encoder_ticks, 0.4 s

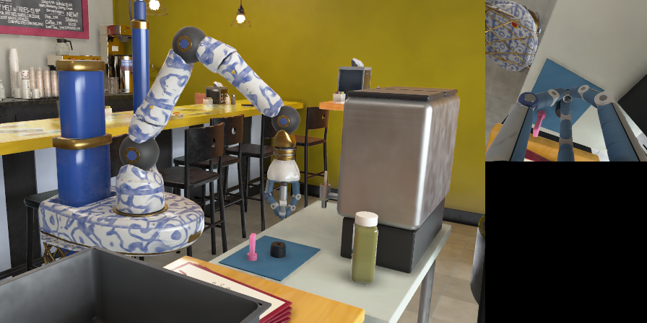R joints -17 21 -3 111 1 48 17, 466 106 818, 0 0 -100, 100 -6 0, 10, tips 0 -11 146, 12 7 146, -12 7 146. Torso joints 394. Base. Camera 962 -1025 1215, -47 86 -21, 87 49 2
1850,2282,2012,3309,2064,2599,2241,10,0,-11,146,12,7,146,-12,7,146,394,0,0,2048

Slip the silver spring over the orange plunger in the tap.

1829,2262,2019,3143,2057,2788,2274,0,0,-5,143,2,2,140,-2,2,140,394,0,0,2048
